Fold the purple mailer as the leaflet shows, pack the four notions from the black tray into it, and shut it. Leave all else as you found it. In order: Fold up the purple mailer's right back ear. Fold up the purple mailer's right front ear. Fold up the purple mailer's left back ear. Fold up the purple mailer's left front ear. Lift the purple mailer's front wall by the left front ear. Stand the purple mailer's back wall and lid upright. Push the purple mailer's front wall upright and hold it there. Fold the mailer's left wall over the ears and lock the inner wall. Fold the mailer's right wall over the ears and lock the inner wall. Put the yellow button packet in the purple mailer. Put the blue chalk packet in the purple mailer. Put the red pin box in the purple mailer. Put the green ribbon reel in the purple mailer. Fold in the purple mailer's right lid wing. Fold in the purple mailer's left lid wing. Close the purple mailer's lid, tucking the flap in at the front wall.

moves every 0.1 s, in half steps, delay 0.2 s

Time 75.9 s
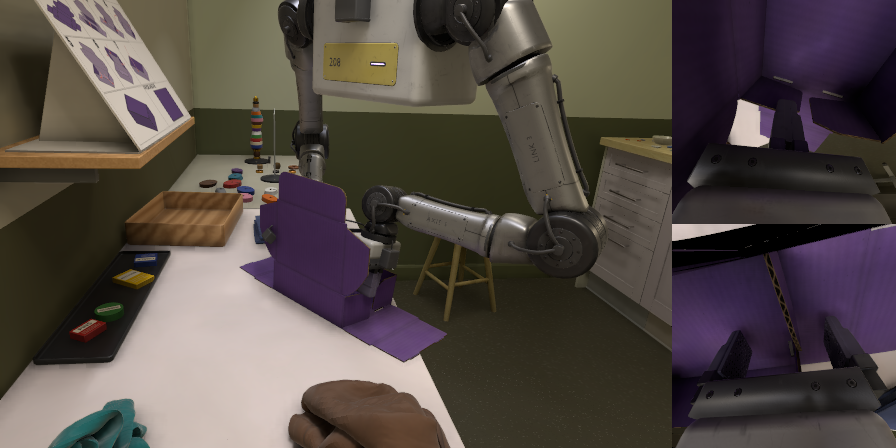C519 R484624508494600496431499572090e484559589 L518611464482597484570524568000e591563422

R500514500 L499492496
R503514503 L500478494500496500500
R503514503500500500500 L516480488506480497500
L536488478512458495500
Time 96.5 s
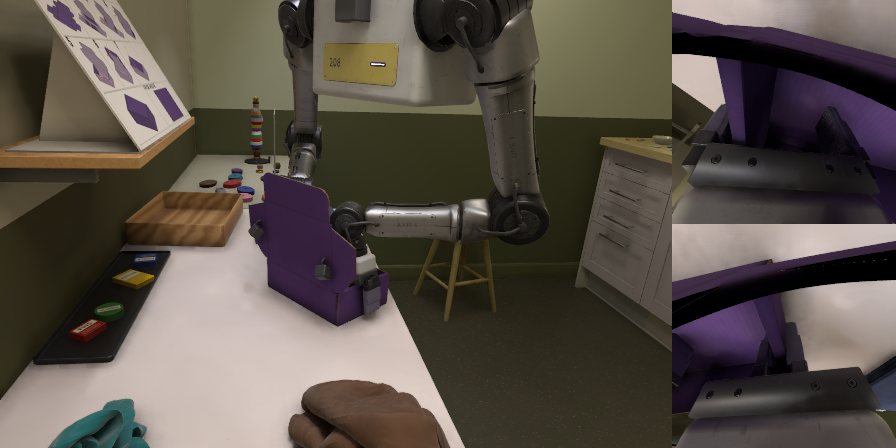C519 R479619511498600500431499572009e480558591 L514624476510599490431514571090e589566466

L499502499
hold
L501506499
L501510499
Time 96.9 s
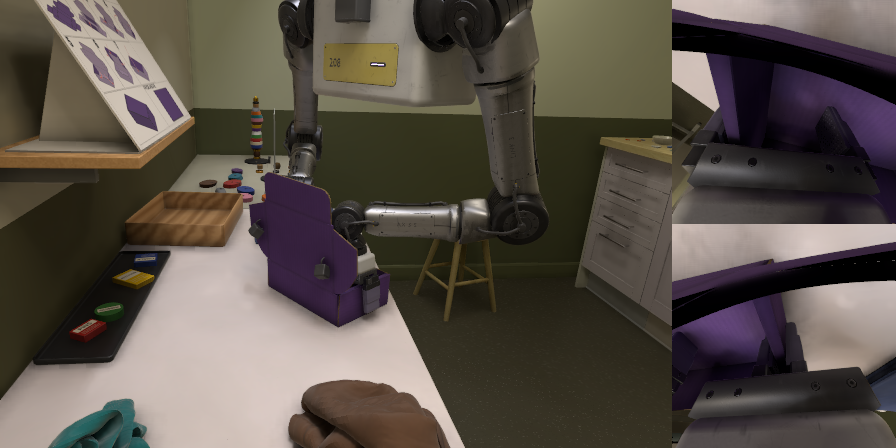C519 R479619511497600501431497572009e480558591 L514624476511599488431516571090e588566466

L501512499
L501514499
R497512508514502512500 L501516499497500497500
R495524515525502521500
R495524515522500515500
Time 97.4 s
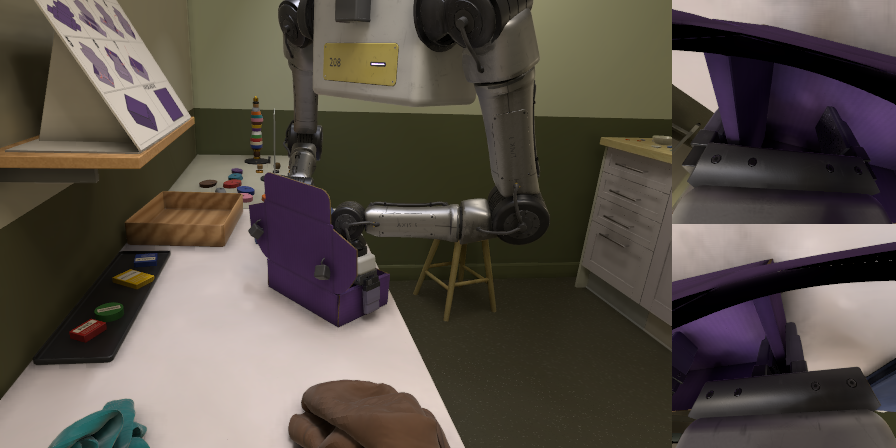C519 R479619511497600501431497572009e480558590 L514624476510599489431515571089e588566466

R497524514510500505500
R498524513502502496500
R498524513496502493500
R498524513502500496500
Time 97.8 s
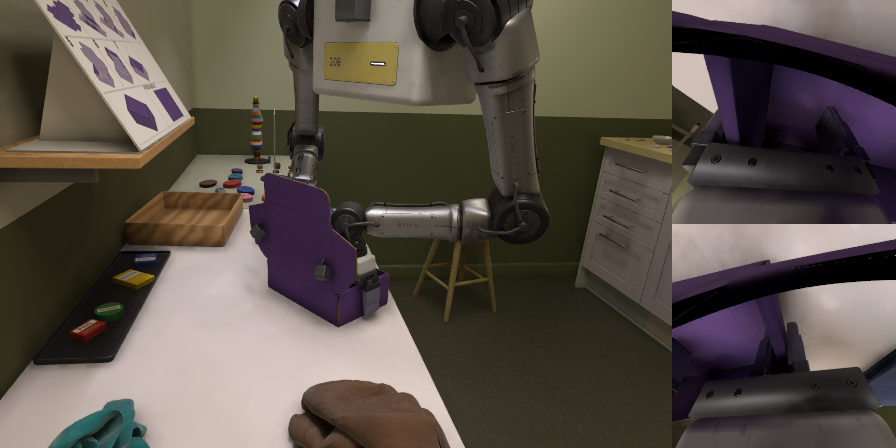C519 R479619511493600505431492572011e481558589 L514625476510599489431515571089e588566466

R498524513506500500500
L501512499494500497500
hold
R498524513507500502504
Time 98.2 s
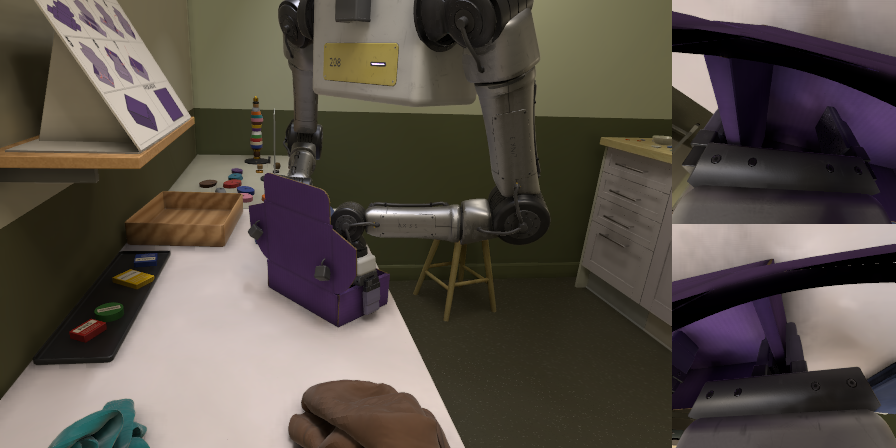C519 R479619511498600500431499572009e480557591 L514625476510599490431515571089e588566466

R497522511
R497518506
hold
R498522504506500500504
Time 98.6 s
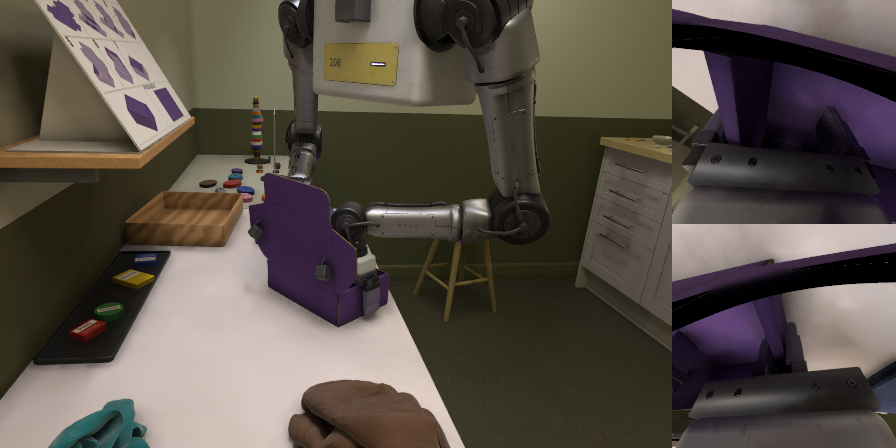C519 R479619511498600500431498572009e480557591 L514625476510599489431515571089e588566466

R499514501503500500497
R497510503
R497508503
R497508503
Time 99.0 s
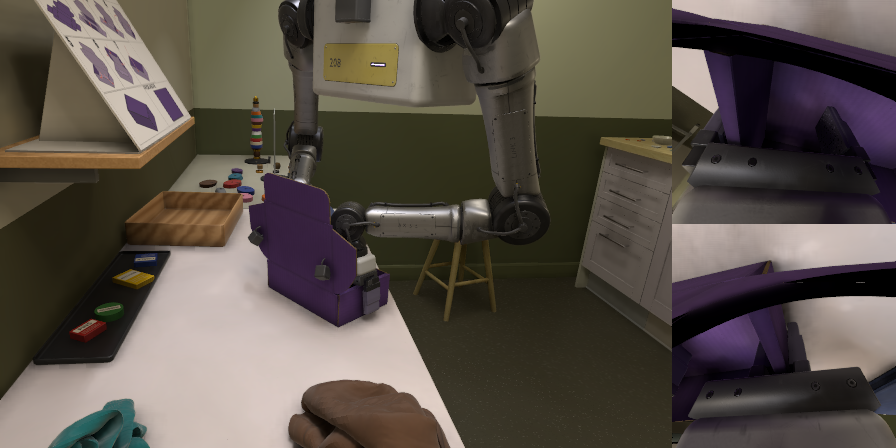C519 R479623511498600502431497572013e480558590 L514625476510599489431515571089e588566466

R497512503
R497518503
R498522504
R498524504
